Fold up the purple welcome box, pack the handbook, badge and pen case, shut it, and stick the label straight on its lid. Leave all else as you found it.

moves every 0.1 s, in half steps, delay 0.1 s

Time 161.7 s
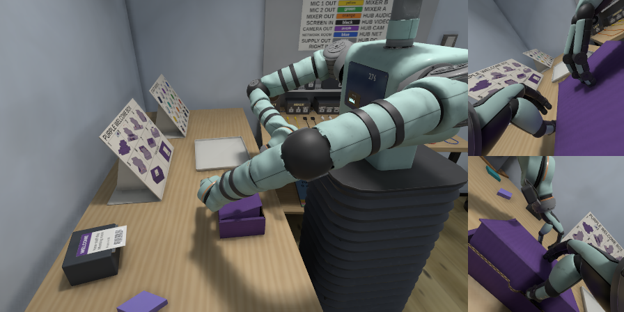C528 R508623425483599496402483489058t512505605i518573605m504577605e522564500 L478630422505592539550531419023t514479604i517443605m503444605e531552351

R500510500504500469500t501509500i500492500m500494500e490476499
R498508501503500467500t500510500i500492500m500493500
R498508501502500475500t500509500
R500506500502500484500t500504499i500497500m500495500
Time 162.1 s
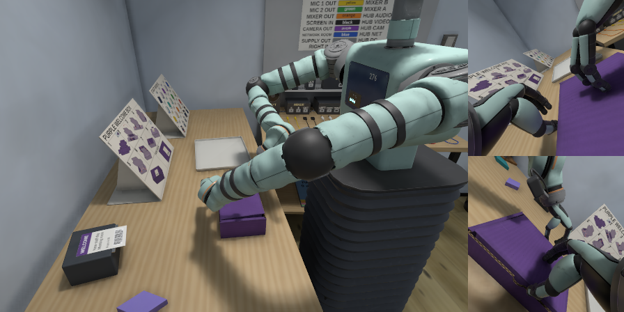C528 R509625425504600500401504489044t513512605i518566605m504572605e520561500 L479630422505592539550531419022t513478604i517443605m503444605e531552351

R503504501t500495499i500506500m500500501
R504504499t500490499i500510500m500505500
Ri500510500m500506500
Rt500494500i500508500m500507500
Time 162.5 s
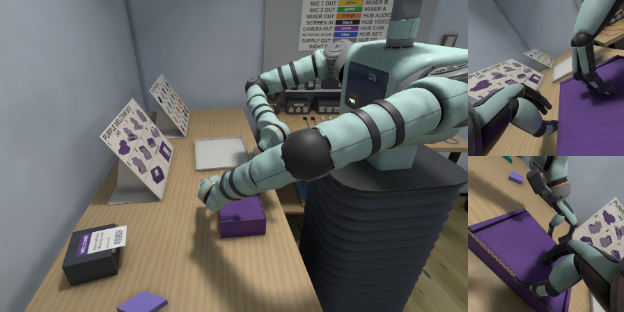C528 R509626425508600501401508489049t513508604i517569605m503571605e520561499 L479630422505592539550531419022t513478604i517443605m503444605e532552351

Ri500508500
Rm500505501
Ri501508500
hold
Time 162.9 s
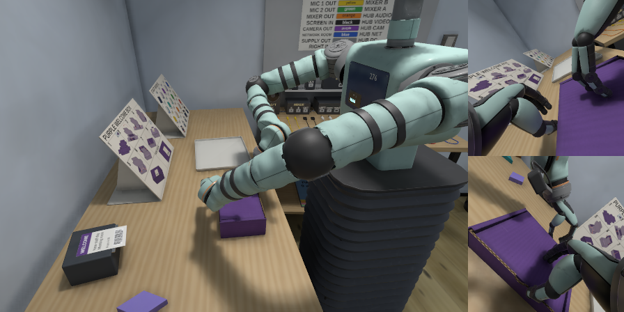C528 R509626425508600500401508489057t513504604i517573605m503575605e520561499 L479630422505592539550531419022t513478604i517443605m503444605e531552351

R499476503t500506500i500497500m500496500 L502468499498500501500t500499500i500499500
R498430504500498500500m500495500 L504418495496500505500t500494499i500502500m500501500
R493404512495484503500t500506500i500496500m500495500 L513396480487504516500t500499500i500501500
R483408525491464508500t500505500i500496500m500495500 L526410459474510534500t500496499
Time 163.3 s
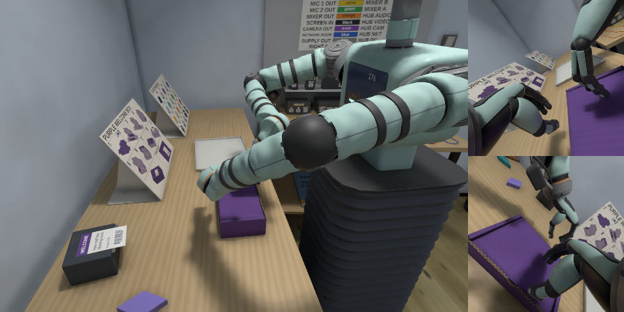C528 R508616426508600500401508486050t513508604i518571605m503571605e519557501 L479619420501593536548531418019t513476604i517444605m503444605e531545347

R472424535487452513500t500505500i500495500m500495500 L533428448466514546500t501491498i500506499m500504499
R469438540483446514500m500495500e531454602 L535442444463514550500t500499500i501500500m501500500
R467448541483444514500t500504500i500495500m500495500 L534450442463514550500t500495499i500503499m500502499
R464450540484444513500t500503500i500495500m500495500 L532454439462514551500t499506502i500498501m500498501
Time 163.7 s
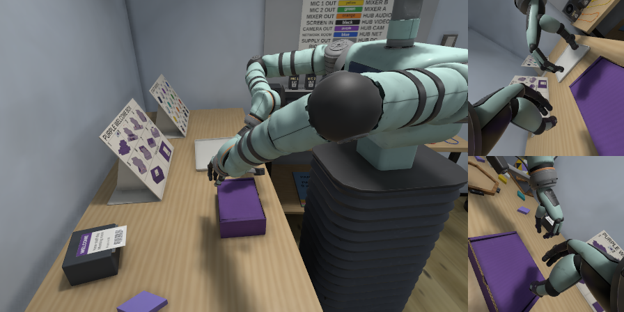C528 R501600434500599489415494447040t513514604i518566605m503565605e525543524 L485603406466593510529521407013t513471603i518446604m504446604e538522331

R464450540484444513500t500504500i500495500m500495500 L528456441460516548500
R466450539483444514500i500495500m500495500 L523458444457520545500
R469454537482448512500t500504500i500494500m500495500e525424531 L516464451460522538500t500503500
R472458530485458510500t500504500i500494500m500495500e514432510 L508472464465522527500
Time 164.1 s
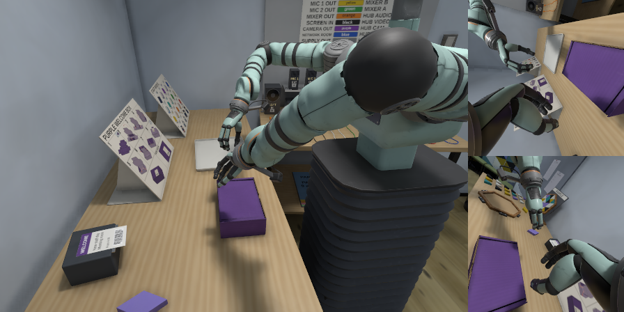C528 R494591441497598479441481421031t513517604i518561606m503560605e531534535 L488595395439579493514502401018t512476605i517445605m503445605e543513327

R471462526488466510500i500494500m500495500e513480513 L503478472466520522500e508462509
R477470520491474508500t500504500i500494500m500495500 L501480473466522522500e507460514
R492486510493484504500t499504500i500494500m500495500 L500480467460526523500e506454524
Rt499504500i500494500m500495500 L498470463453530526500e508444531
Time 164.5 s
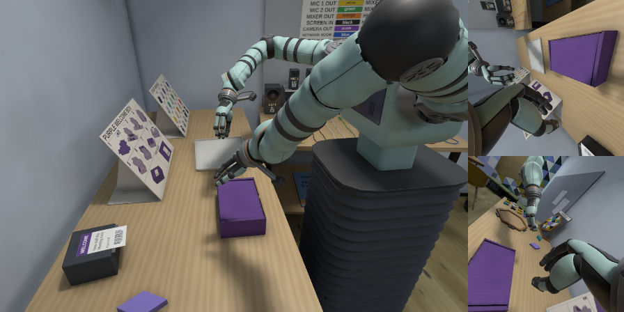C528 R489584446497595470462471412020t513521604i518554606m503554605e534528539 L488591388424563487498478402019t512477604i517445605m503445605e546504328

Rt500504500i500494500m500495500 L498470461451532527500e510450527
Rt500504500i500494500m500495500 L500472460448532527500e510460522
Rt500505500i500494500m500495500 L498480461447528525500e505468523
Rt500505500i500494500m500495500 L498486463444526520500e499470532
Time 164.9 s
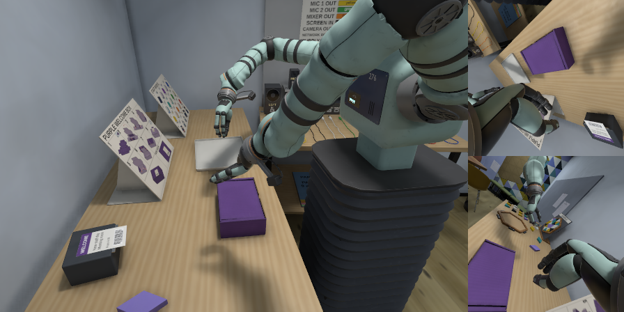C528 R489584446497595469464470412010t513525604i518547606m503548605e535530539 L487584379410541488484442420019t512477604i517445605m503445605e549493332

Rt500505500m500495500 L498496468440522515500e490476543
Rt500505500m500495500 L499500469438518512500e485484543
Rt500505500 L500504471437514510500e480496539
Rt500505500 L501506473437514510500e476506537
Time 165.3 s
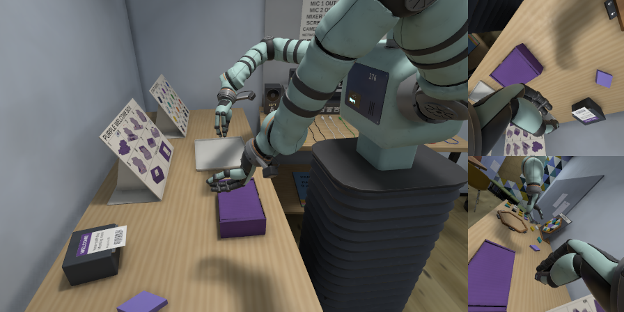C528 R489584446497595469464470412000t513531605i518541605m503543606e535530539 L486583372404525489482412457019t512477604i517445605m503445605e548488339

Rt500506500 L501508473437514510500e474512534
Rt500505498i500498499m500499499 L501506476448512508500e477516527
R502496499t500504498 L503502486472506504500e486508519
Rt500502499i500499500 Le494504509
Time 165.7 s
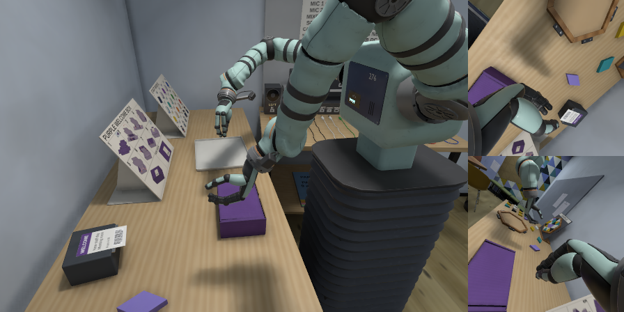C528 R489584446497595469464470412000t512534605i518541605m503541605e535530539 L485585367401514491486401497019t512477604i517445605m503445605e544490345

Rt501505499i500498500 L503498501498498501500
hold
hold
hold
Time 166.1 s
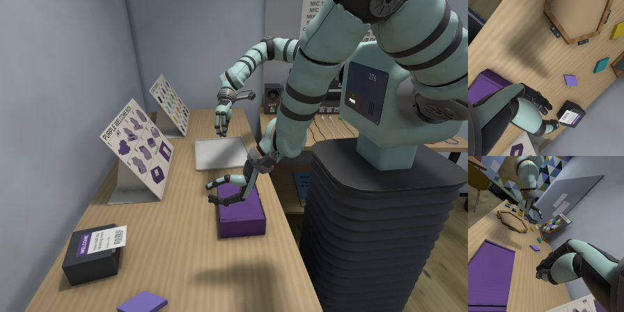C528 R489584446497595469464470412000t512534605i518542605m503541605e535530539 L485585367401514490486401499019t512477604i517445605m503445605e543490347

hold
R503498498
R505496497
R503496498
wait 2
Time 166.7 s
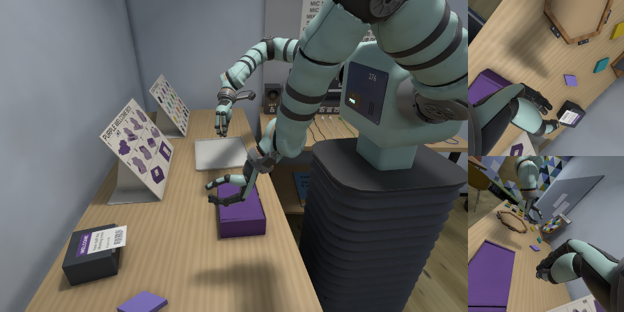C528 R489584446497595469464470412000t512534605i518542605m503541605e535530539 L485585367401514490486401499019t512477604i517445605m503445605e543490347

hold
R503498498 L503498498
R503508498e498528501 L502508499e497518488
R502524499502500499500e499560506 L502524499e494538480
R500540500e497582507 L502540499e492552477
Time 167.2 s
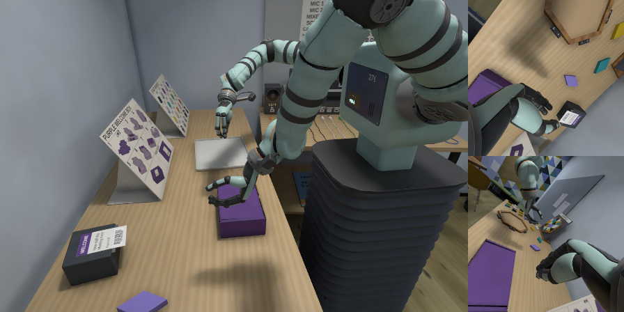C528 R489586446497595469464471412000t512534605i518542605m503541605e535532540 L486587367401514490486401499019t512477604i517445605m503445605e543492345

R499550498e497588507 L500550500502500499500e488562474
R501548497e496578505 L500550500e486562475
R503538498e496562505 L502540499e490552480
R504536499e495558503 L504534499e492548481
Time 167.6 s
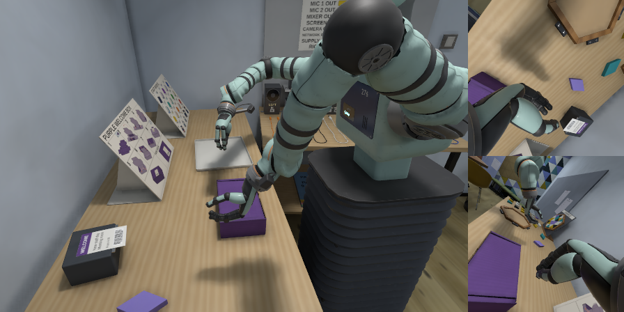C528 R488597446498595470463471411000t512534605i518542605m503541605e534549541 L485598367402515490485401498019t512477604i517445605m503445605e540504340

R504532499e495556503 L504532499e494548480
R504532499e493556504 L502532499e493552478
R502528499e493556504 L502528499498500501500e497552473
R502516499e493548504 L503516501e502544470
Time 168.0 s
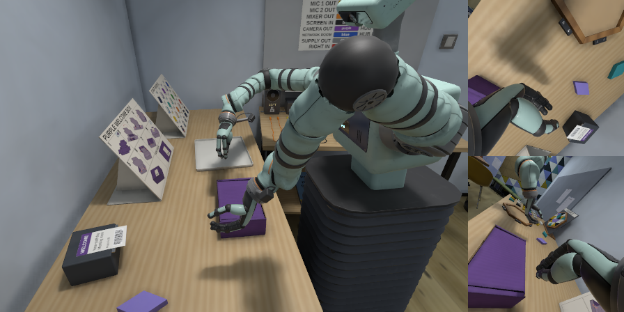C528 R489606446498595470464471411000t512534605i518542605m503541605e533565543 L485607367402514490486401498019t512477604i517445605m503445605e539518334

Re498528504 L504500499e506526477
R504494499
R506494498498500501500
hold
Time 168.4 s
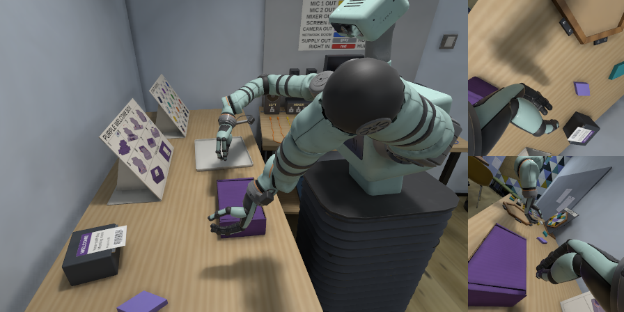C528 R489606446497595470464471412000t512534605i518542605m503541605e533568544 L486607367402514490486401499019t512477604i517445605m503445605e540521331

hold
hold
hold
L502498499
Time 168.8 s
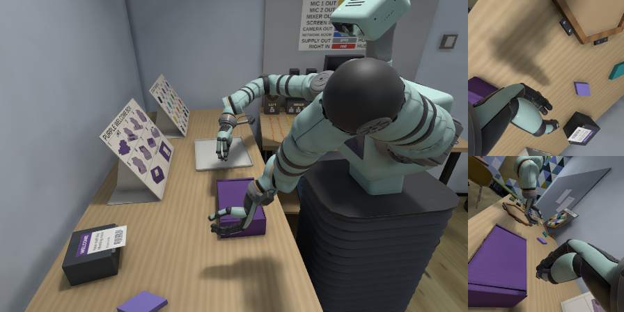C528 R489607446497595469464470412000t512534605i518542605m503541605e533568543 L486607367402514490486401499019t512477604i517445605m503445605e540521331

hold
hold
hold
hold
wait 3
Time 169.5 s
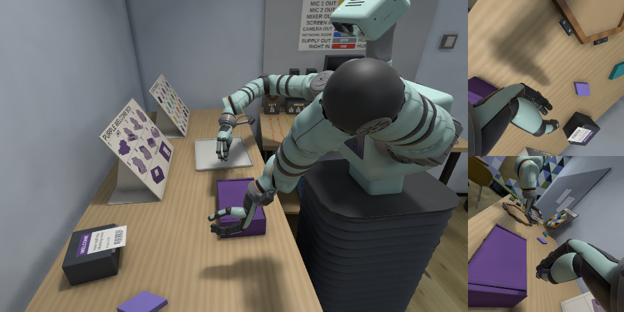C528 R489607446497595469464470412000t512534604i518542605m503541605e533568543 L486607367402514490486401499019t512477604i517445605m503445605e540521331

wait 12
Rt501504498
Ri499498499
L500498500
L474506512501496502500e481524508
Ri500497499 L437516532501490502500e460550519
L415522539500488500500e449552546
Re497502499 L410524542500486500500e448542563
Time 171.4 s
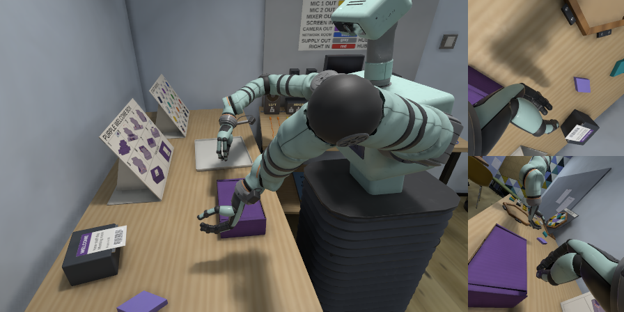C528 R489606445497595469464470412000t512535604i518542605m503541605e533568543 L476610371402514485486401498019t512477604i517445605m503445605e535526333

L411522543500486500500
L413522542500486500500
L413524538501488502500
L411526532501490502500
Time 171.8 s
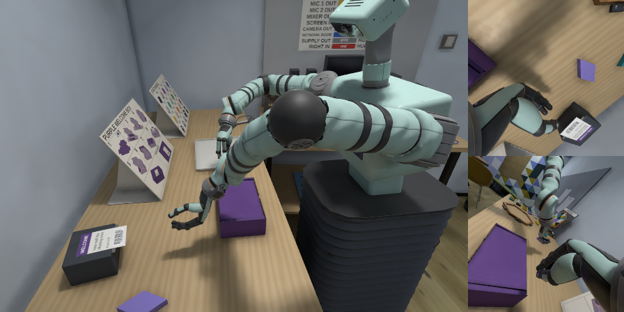C528 R489607446497595469464470412000t512535604i518542605m503541605e533568543 L456616380404514474486401497019t512477604i517445605m503445605e525535348

L411532513501492502500
L414538492
L441528486
L478508493
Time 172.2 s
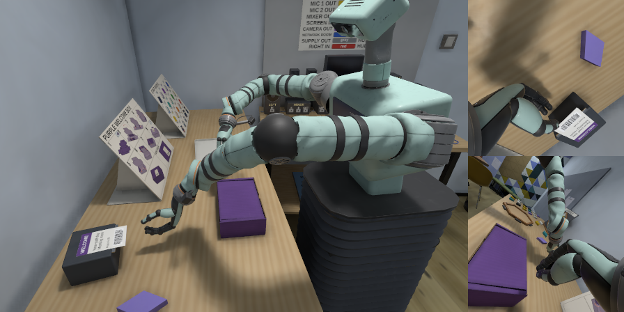C528 R489607446497595469464470412000t512535604i518542605m503541605e533568543 L436625381406514469487401495019t512477604i517445605m503445605e519551361

hold
L503496498500500500500
L503498498
hold
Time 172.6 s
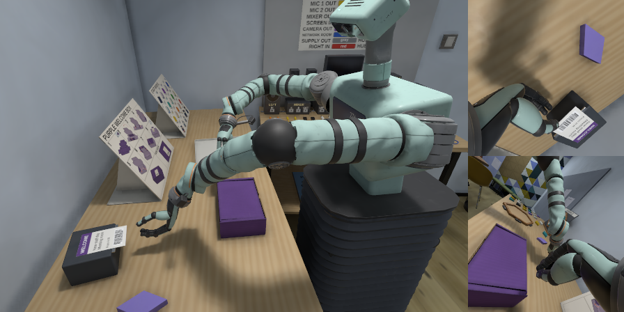C528 R489606446497595469464470412000t512535604i518542605m503541605e533567544 L435625381406514469487401495019t512477604i517445605m503445605e519551361

L487502492499500503500
L470506484497502507500
L464506481497502507500
L463502484499500506500
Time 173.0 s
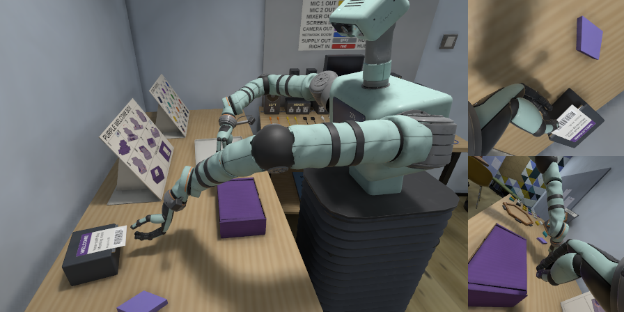C528 R489607446497595469464470412000t512535604i518542605m503541605e533568544 L430626379405511470490401497019t512477604i517445605m503445605e519555362

L470498486
L480498491
L490496495
hold
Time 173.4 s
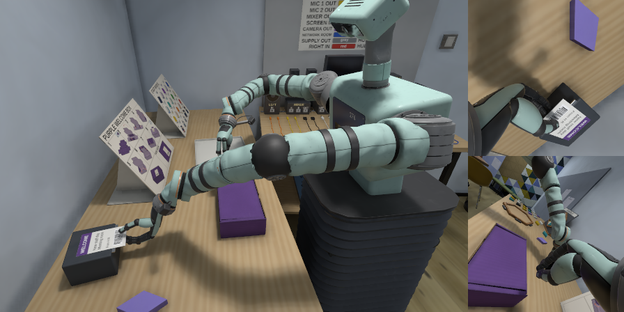C528 R489607446497595469464470412000t512535604i518542605m503541605e533568544 L424627377405509469491400497019t512477604i517445605m503445605e519561365

hold
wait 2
Lt500496500i500504500m500504500
Lt500495500i500505500m500505500
Li500506500m500505500
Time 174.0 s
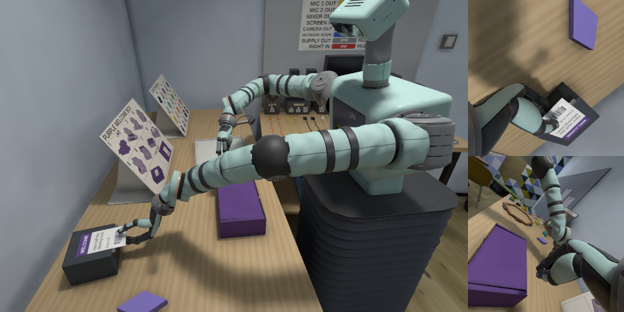C528 R489607446497595469464470412000t512535604i518542605m503541605e533568544 L423626377405509470491400497016t512475604i517447606m503446605e519561365

Lt500496500i500506500m500506500
Lt500496500i500506500m500505500
Lt500496500i500506500m500506500
Lt500496500i500506500m500506500
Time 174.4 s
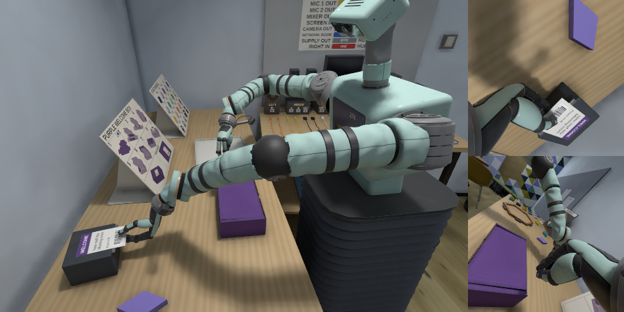C528 R489607446497595469464470412000t512535604i518542605m503541605e533568544 L423626377405509470491400497005t513470604i517453606m503453606e519561365

Lt500496500
L507496500t500496500
L514496500t500497499i500503499m500502499
L525494505t501487495i499509496m501505497e501482497
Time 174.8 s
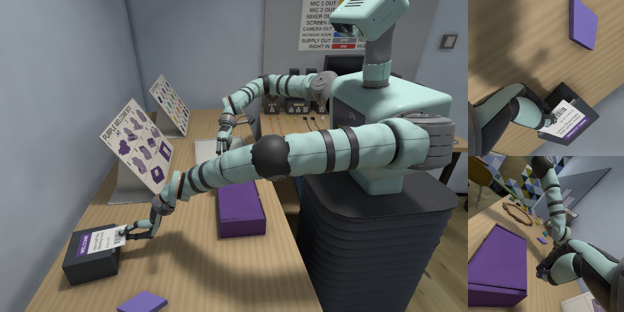C528 R489607446497595469464470412000t512535604i518542605m503541605e533568544 L424626377405509470491400497000t513468605i518457606m503457606e519561365

L540490510t503478490i498516493m501508495
L545480511498500501500t504473487i498516492m501509495
L549474513t504474486
L549462513t504473486m500509495
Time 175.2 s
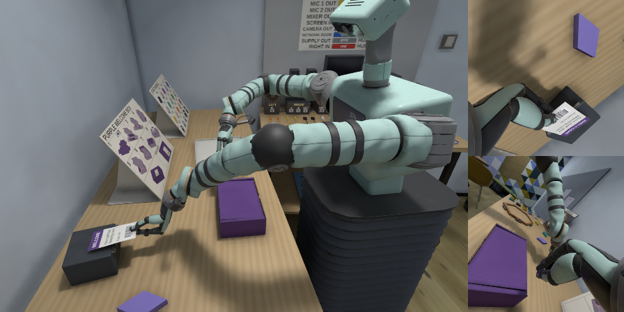C528 R489607446497595469464470412000t512535604i518542605m503541605e533567544 L432624379405508470492400498000t512467604i518460605m505458605e519554362

L548448512501500497500t504474487i497516492
L554440517502500496500m499510495
L572442527502502496500e515432490
L587454539501504494500
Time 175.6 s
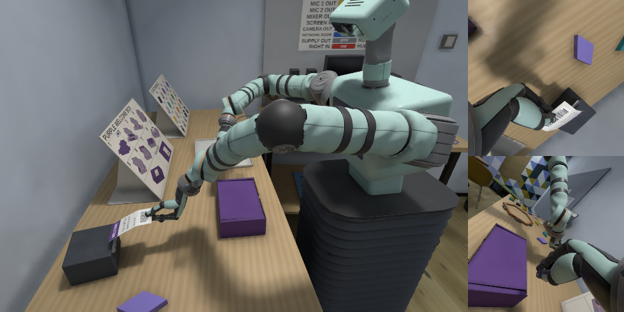C528 R489607446497595469464470412000t512535604i518542605m503541605e533568543 L443613383405510471490401497000t513466604i518460605m505458605e521541358

L594476549501506497500
L597494554499506498500
L598502558499506498500
L599502560502508499500
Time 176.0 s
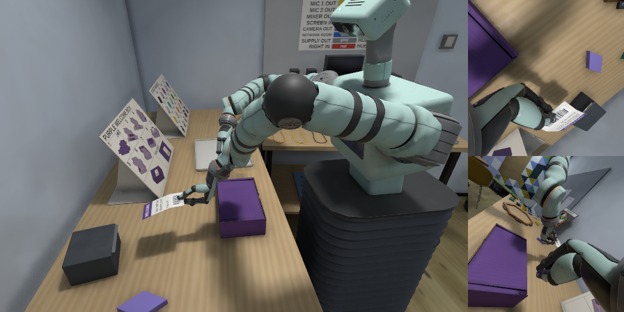C528 R489607446497595469464470412000t512535604i518542605m503541605e533568543 L466610396404512476488401498000t513466604i518460605m505458606e524530361

L599500560502510499500
R505498492501498502500 L598502558500508500500
R511508476503494501500 L598502558500508500500
R515516461503490498500 L599502560500508500500
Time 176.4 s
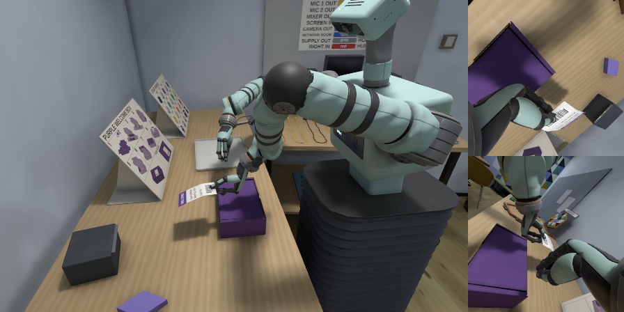C528 R489607444497595470465471411000t512535604i518542605m503541605e533568543 L485611408402512482488401498000t513466604i518460605m505458606e524527368

R515518454504488499500 L598502558500508500500
R515520454503488501500 L597508554500508500500t505474486i497515492m499510494
R518518455503488501500 L591530544500508500500
R515514461503490501500 L573542531e503542567
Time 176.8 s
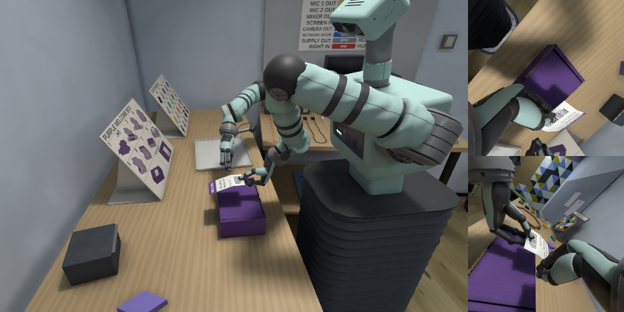C528 R493612435501596472473473408000t512535604i518542605m503541605e527572537 L506613420401512489488401499000t513466604i518460605m504458605e526526385

R509508477 L539526515t505474487m501509495e497532528
Le496512501
R503496498500500500500 L503500498i497517491m503507496
hold
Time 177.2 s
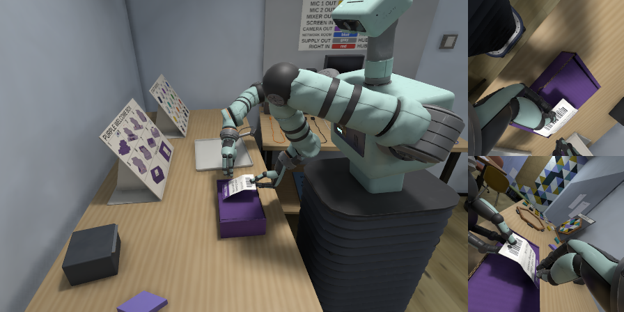C528 R494614431502596473476474406000t512535604i518542605m503541605e525574532 L513618424401512490488401499000t513466604i519459605m502459605e527532395

R502496499 L502496499
Lm500509495
hold
R504496495 L503502501
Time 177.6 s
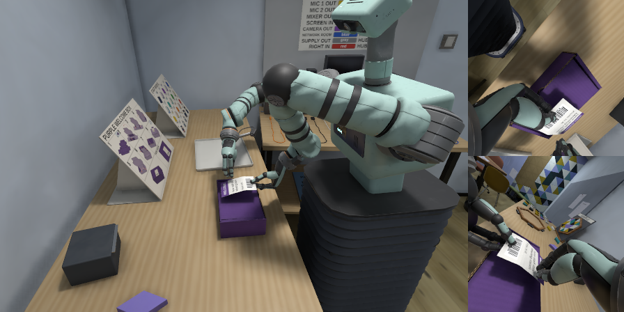C528 R494614431502596473476474406000t512535604i518542605m503541605e525574532 L513618424401512490488401499000t514466604i518459605m506458605e526532395

R503496491 L504508502500496500500
R503500486500498500500 L504512502501496497500m498510494
R504502481 L503516501500498493500
R504508473 L501514497501500487500
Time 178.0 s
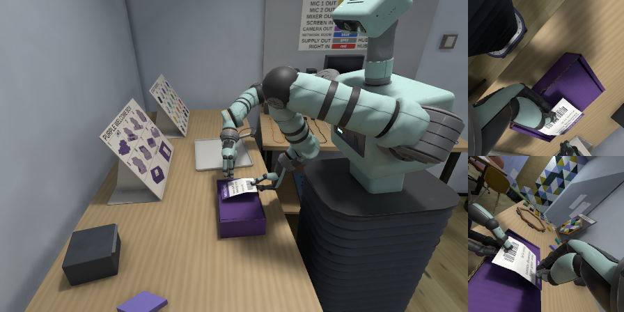C528 R494614429502596473477474406000t512535604i518542605m503541605e524574531 L513621424402514488486401499000t514466604i518459605m504459605e526534396

R506514470 L501512497504500481500m502507497
R506518470 L502508499505500475500
R505522471 L502504499505500471500
R504526481 L501502497503500472500
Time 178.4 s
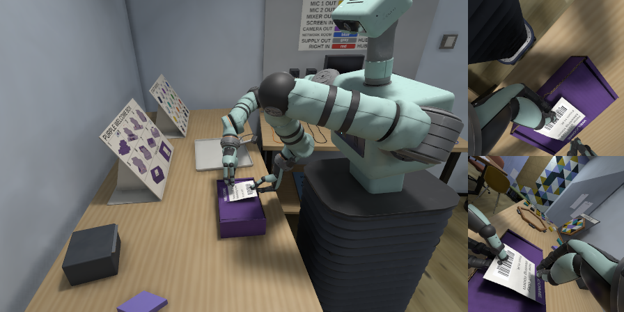C528 R495618423503596473477474406000t512535604i518542605m503541605e522578526 L513624424405530488471404496000t514466604i518458605m504459605e524536389

R502530492 L501504497504500476500
R503526498 L501502497502500484500
R503520498
R504516499
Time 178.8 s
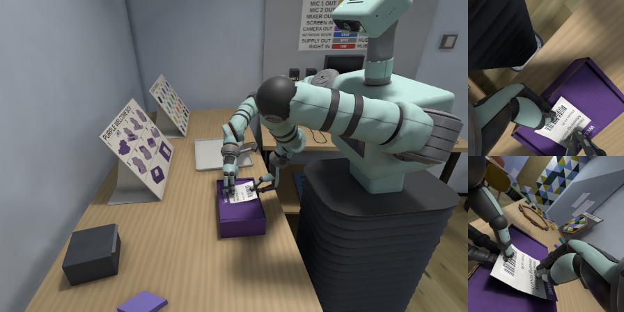C528 R495625421503596473477474406000t512535604i518542605m503541605e522583524 L513625424411544489456410494000t515466604i518459605m505460605e522536380

R506512501t501504499i499496499 L503500498500500500500
R512512500t502513495i498489496m501495498 Lt502474487m499507495
R519514500t503521490i498482492m501492496
R526514500t505523488i498481490m501491495
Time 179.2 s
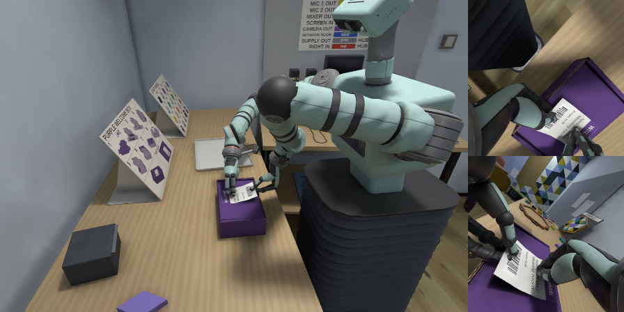C528 R497626422502596472477473406000t510538603i516541605m504541605e523584524 L513625424411545489456410494000t513466604i518459605m502459605e522536380

R529516500
R523516502i499484492 Li498516492m502506496
R513514501i498486492m499491496
hold
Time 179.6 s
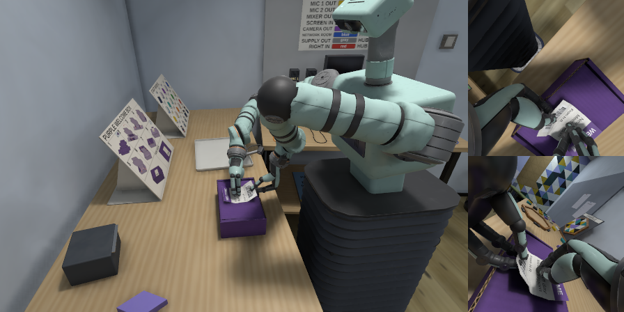C528 R500627422501596472477473407000t511540602i518539604m505542604e524584526 L513625424411545489456411494000t513467604i518460605m502460605e522536380

hold
Rt505519490 L500498500t503475487i498514493
Ri498487493 L497496499t501488496i499506498m501502499
L497494499t500501500i499500500m500499500
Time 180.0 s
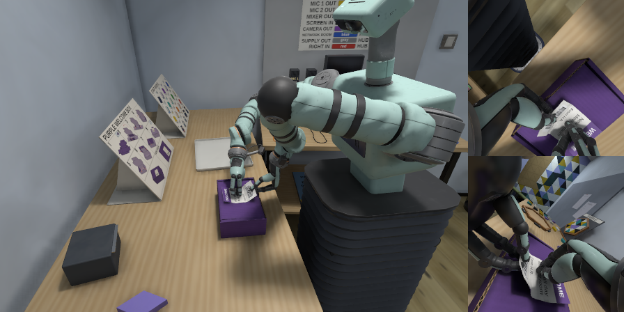C528 R501627421502596472477473406000t510542601i518537604m502542603e524585525 L513625424411545489455411494000t513467604i518460605m502459605e522536379

L497492499i500499500
L497492499t500501499i500498500m500499499
L497492499t500501499i501495501m500498499
Rt504511495i499491496m502494499 L500492500t500503499i500494500m499496499
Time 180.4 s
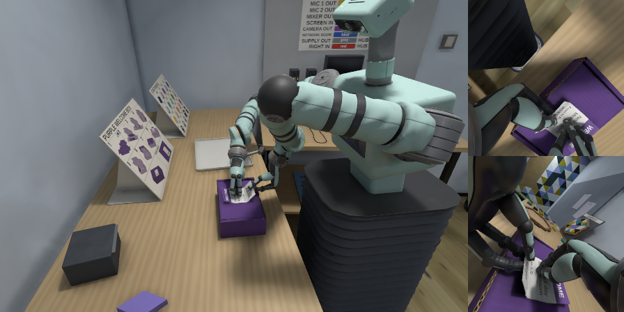C528 R501627421502596472477473406000t510542601i518538604m502542603e524585525 L512624424411544489456410494000t513470605i517459605m502458605e522536379

Rt502503498i500497499m502497500 Lt500508500i500486500m500488500
Rt501495501i502501501m501499502 L500496500t500509500i500483498m500488500
Lt500505500i500484497m502490500
Ri502501500 Lt500501500i500493499m501490501
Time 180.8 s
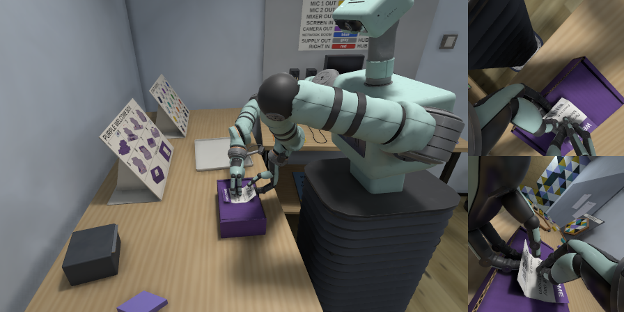C528 R500627422501596472477473406000t511540602i519539605m503542604e524585526 L512623424411544489456410494017t512477604i517445605m502451604e522535379

Rt500498500m500500501 Li500501501m501490502
Rt500498500i501502501 Lm502489502
Rm500500501 Lt500499500i500503502m502488502
L505504497
